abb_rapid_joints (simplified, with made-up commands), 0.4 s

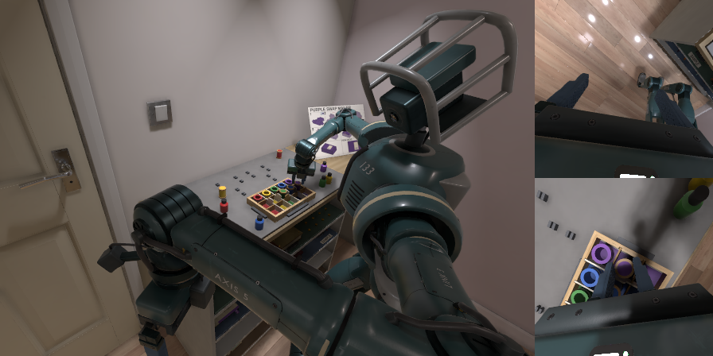R joints 87 71 -103 137 -116 100 -34, 315 -334 73, 8 -40 -91, -98 -20 0, 30. L joints -8 108 17 103 109 -93 17, 375 450 246, 0 0 -100, 0 -100 0, 110. Torso joints 356. Base. Camera 221 643 650, 20 -84 -51, -96 -28 8
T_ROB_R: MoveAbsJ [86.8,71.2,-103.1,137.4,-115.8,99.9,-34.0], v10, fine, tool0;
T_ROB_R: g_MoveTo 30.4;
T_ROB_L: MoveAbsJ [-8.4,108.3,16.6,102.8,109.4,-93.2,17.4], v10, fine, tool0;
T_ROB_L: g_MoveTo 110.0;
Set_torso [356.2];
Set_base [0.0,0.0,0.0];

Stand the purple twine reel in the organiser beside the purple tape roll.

T_ROB_R: MoveAbsJ [86.3,71.1,-103.4,137.2,-116.5,99.5,-33.8], v10, fine, tool0;
T_ROB_R: g_MoveTo 45.9;
